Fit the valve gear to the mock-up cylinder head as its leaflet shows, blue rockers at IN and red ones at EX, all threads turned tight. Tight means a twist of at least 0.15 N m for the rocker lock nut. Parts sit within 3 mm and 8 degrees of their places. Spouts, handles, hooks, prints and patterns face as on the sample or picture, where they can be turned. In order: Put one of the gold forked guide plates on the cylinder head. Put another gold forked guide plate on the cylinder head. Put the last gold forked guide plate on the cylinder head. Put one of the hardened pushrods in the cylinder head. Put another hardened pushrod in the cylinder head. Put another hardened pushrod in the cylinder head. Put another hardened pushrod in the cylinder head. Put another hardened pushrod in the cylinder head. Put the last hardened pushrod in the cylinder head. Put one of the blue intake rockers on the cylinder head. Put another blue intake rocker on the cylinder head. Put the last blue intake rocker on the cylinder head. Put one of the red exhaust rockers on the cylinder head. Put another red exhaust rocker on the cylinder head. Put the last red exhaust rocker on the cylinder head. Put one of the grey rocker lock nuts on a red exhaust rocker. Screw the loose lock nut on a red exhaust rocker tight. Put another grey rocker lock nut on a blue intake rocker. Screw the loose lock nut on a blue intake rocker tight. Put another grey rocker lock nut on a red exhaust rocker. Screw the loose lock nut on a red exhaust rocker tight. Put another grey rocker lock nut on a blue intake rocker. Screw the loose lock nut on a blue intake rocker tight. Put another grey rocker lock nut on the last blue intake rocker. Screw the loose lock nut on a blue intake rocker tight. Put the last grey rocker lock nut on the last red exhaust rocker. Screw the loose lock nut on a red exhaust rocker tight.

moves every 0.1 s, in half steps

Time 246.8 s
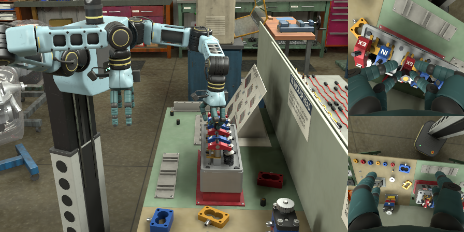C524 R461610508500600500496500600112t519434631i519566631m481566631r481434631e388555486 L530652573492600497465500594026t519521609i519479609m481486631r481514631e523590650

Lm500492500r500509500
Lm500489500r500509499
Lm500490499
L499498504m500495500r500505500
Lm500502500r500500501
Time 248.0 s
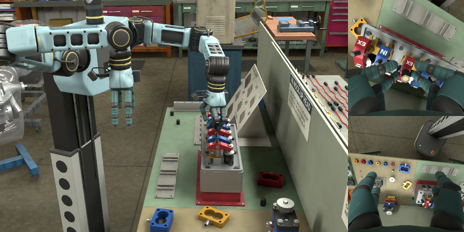C524 R461610508500600500496500600112t519434631i519566631m481566631r481434631e388555486 L530652573492600497464500593026t519521609i519479609m481480631r481520631e523590650

L504490495500440500500
L507490490500400500500
L512494489500372500500e501494498
L516498488500354500500
L519500493500346500500
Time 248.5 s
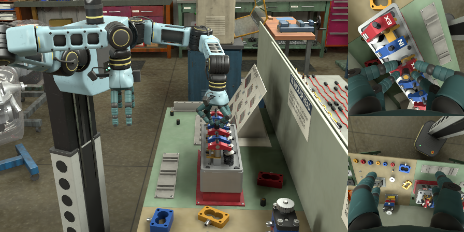C524 R461610508500600500496500600112t519434631i519566631m481566631r481434631e388555486 L533651571496600493411499545026t519521609i519479609m481480631r481520631e523589650

L521500498498344499500
L522498502499342498500
L521498506499342498500
L519498512500342500500
L516500517500342500500
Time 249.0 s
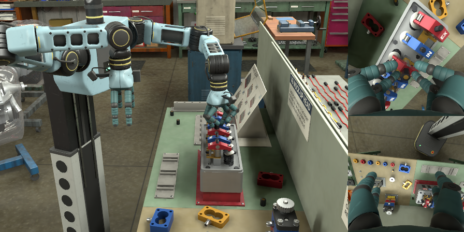C524 R461610508500600500496500600112t519434631i519566631m481566631r481434631e388555486 L537651571504600493418500442026t519521609i519479609m481480631r481520631e523590651

L513500520500342500500
L510500524501342498500
L505498524501344498500
L501498525501344498500
L495498526500342500500
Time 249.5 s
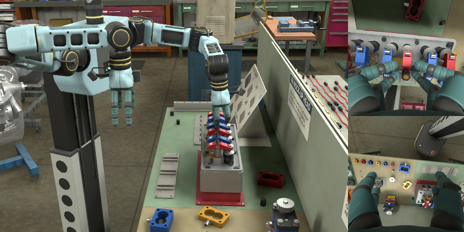C524 R461610508500600500496500600112t519434631i519566631m481566631r481434631e388555486 L539651575508600501512500401026t519521609i519479609m481480631r481520631e523591651

L491500524500342500500
L487500523500342500500
L482500518500342500500
L479500515500342500500
L476500510502342501500e498510491
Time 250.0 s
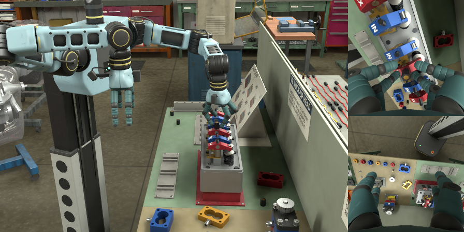C524 R461610508500600500496500600112t519434631i519566631m481566631r481434631e388555486 L536651579503600507593500464026t519521609i519479609m481480631r481520631e523593651

L476498505502344501500e498510491
L475498501502344501500e497512495
L476498495500346500500e497514497
L481500494500362500500
L485500494500384500500
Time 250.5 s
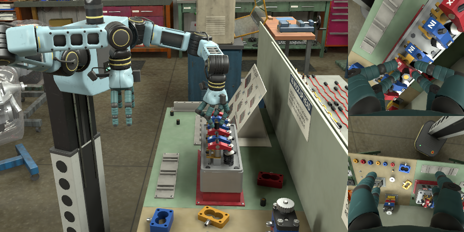C524 R461610508500600500496500600112t519434631i519566631m481566631r481434631e388555486 L532651578495600507579500562026t519521609i519479609m481480631r481520631e522596650

L491500495500424500500
hold
L498498501500484500500
hold
hold
